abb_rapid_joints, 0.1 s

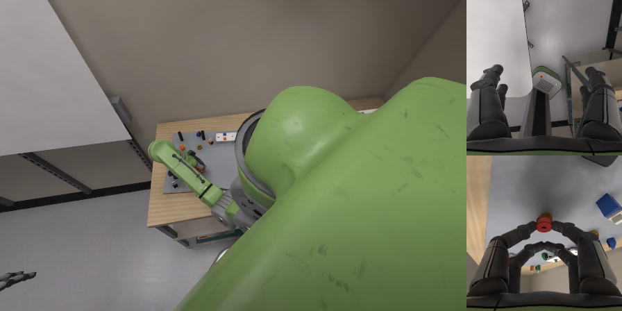R joints 3 1 21 89 87 153 119, 446 -328 72, -13 -44 -89, 96 -30 0, 19, tips 19 -17 146, 18 18 146, -18 5 142, -18 -6 142. L joints 16 -3 73 48 107 163 -148, 515 323 201, 0 0 -100, 52 -85 0, 126, tips 18 74 147, 18 -74 147, -18 -74 147, -18 74 147. Torso joints 806. Base. Head -56 55. Camera 75 -58 782, 32 -48 -82, -83 -56 0
T_ROB_R: MoveAbsJ [2.9,0.8,21.4,88.5,86.7,152.5,118.9], vmax, fine, tool0;
T_ROB_R: g_MoveTo 19.4;
T_ROB_R: Set_thumb [18.7,-17.4,146.0];
T_ROB_R: Set_index [18.4,18.0,146.1];
T_ROB_R: Set_middle [-18.4,5.3,141.8];
T_ROB_R: Set_ring [-18.4,-5.9,141.9];
T_ROB_L: MoveAbsJ [16.2,-2.5,72.9,47.7,106.9,163.0,-148.2], vmax, fine, tool0;
T_ROB_L: g_MoveTo 126.1;
T_ROB_L: Set_thumb [18.4,74.0,146.6];
T_ROB_L: Set_index [18.4,-74.1,146.5];
T_ROB_L: Set_middle [-18.4,-74.1,146.5];
T_ROB_L: Set_ring [-18.4,74.1,146.5];
Set_torso [806.5];
Set_base [0.0,0.0,0.0];
Set_head [-56.0,55.0];

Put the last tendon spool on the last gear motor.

T_ROB_R: MoveAbsJ [11.5,-5.5,28.2,90.5,80.0,158.7,110.9], vmax, fine, tool0;
T_ROB_R: g_MoveTo 4.4;
T_ROB_R: Set_thumb [18.7,-0.2,139.0];
T_ROB_R: Set_index [18.4,-6.4,135.9];
T_ROB_R: Set_middle [-18.4,-5.3,135.9];
T_ROB_R: Set_ring [-18.4,3.8,136.6];
T_ROB_L: MoveAbsJ [16.2,-2.6,72.9,47.8,106.9,163.0,-148.2], vmax, fine, tool0;
Set_base [0.1,0.0,0.0];
